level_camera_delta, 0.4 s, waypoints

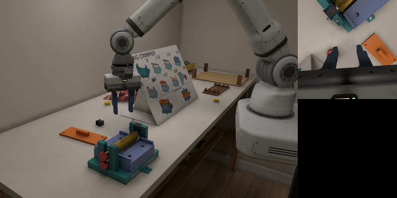R -80 316 768, 0 100 -1, -93 0 -38, 42. Base. Camera 437, 1 34 94, 100 -2 0

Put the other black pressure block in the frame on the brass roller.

R451518556500551500500 B500500500
